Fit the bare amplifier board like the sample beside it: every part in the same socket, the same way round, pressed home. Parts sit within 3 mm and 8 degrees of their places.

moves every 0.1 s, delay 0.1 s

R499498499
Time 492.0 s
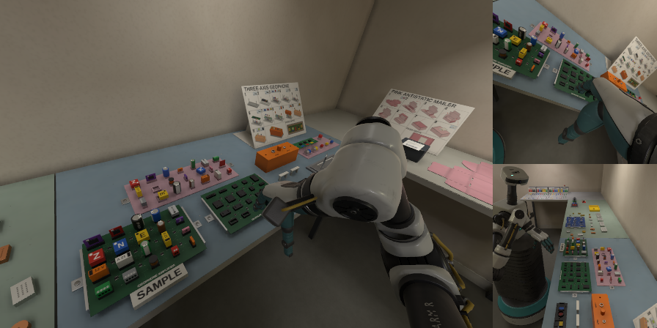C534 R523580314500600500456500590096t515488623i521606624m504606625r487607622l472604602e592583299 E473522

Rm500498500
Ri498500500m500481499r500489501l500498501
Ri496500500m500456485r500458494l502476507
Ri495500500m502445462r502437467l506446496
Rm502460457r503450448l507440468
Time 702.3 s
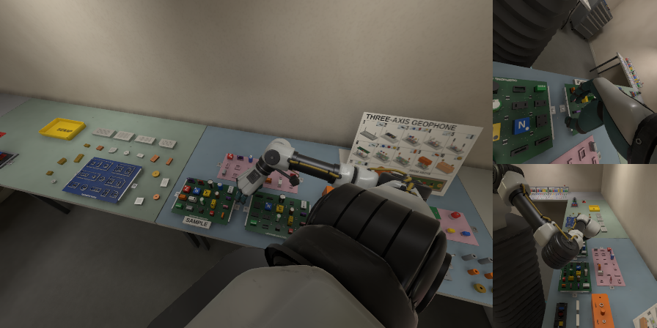C552 R501658342489599513413496451036t515521624i524572625m507573625r490541564l478540557e586598301 E459552

R484502543501547500500
R484504543501547500500
R484506544501547500500
R484507544501548499500
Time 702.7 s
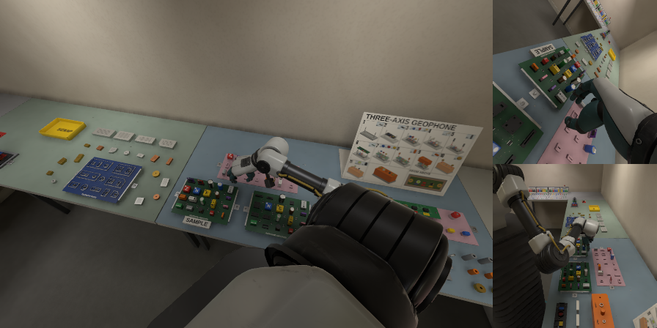C552 R495659361500599517402496518036t515521625i524572625m506573625r490541565l478540559e570617292 E459552

R483508544501548499500r500499501
R483508543501547499500
R484509542501546499500
R485510541501544499500
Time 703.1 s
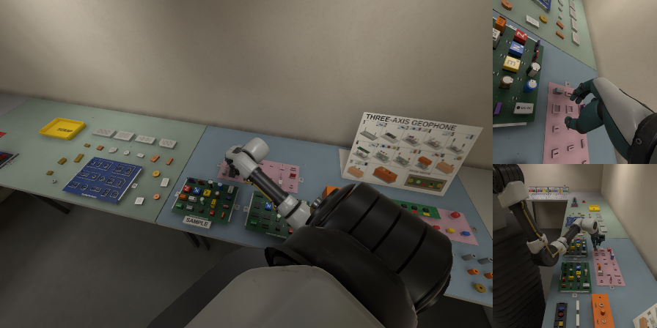C552 R490663378510599513430497571036t515521625i524572625m506573625r490540566l478540559e546627290 E459552

R486510538501541499500
R487509534501538499500
R488509528501532499500
R490509525501528499500
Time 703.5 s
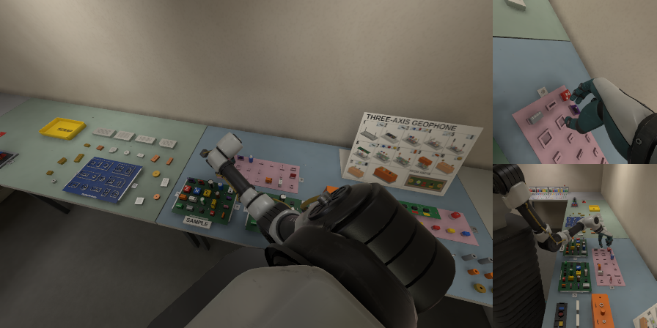C552 R484668396516599504490498600036t515521625i524572625m506573625r490540566l478540559e516622301 E459552

R492509521501524499500
R494510516500518499500
R496507508500511499500
hold
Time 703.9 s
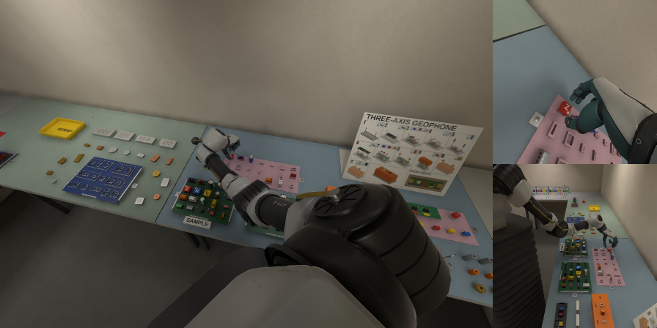C552 R482673405518598498522498597036t515521625i524572625m506573625r490540566l478540559e503612311 E459552

hold
hold
hold
hold
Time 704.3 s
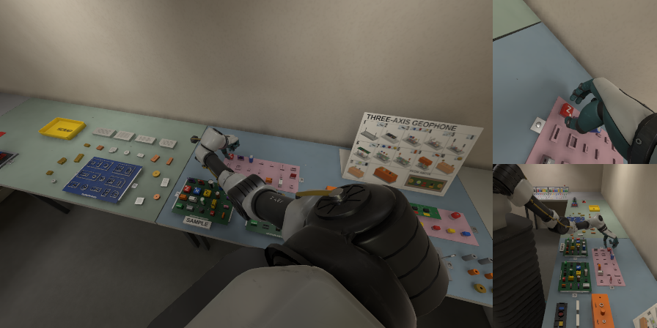C552 R481673405518598498524497597036t515521625i524572625m506573625r490540566l478540559e503612311 E459552

hold
R500498498
hold
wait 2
R501503498501499501500
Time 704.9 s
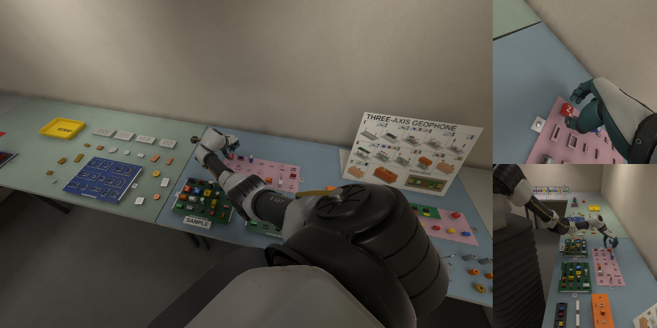C552 R481673404518598498524497597036t515521625i524572625m506573625r490540566l478540559e503612311 E459552

R501508498501497501500
R501508499
R500506499t500506500i500495500m500495500
hold
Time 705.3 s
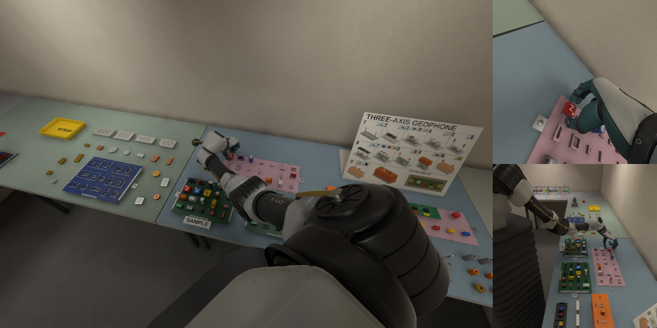C552 R482677405517599499521497598036t515521625i524572625m506572625r490540566l478540559e504612310 E459552

Rt500505500i500495500m500495500
Rt500505500i500495500m500495500
Rt500505500i500495500m500495500
Rt500500499i500499500m500495500
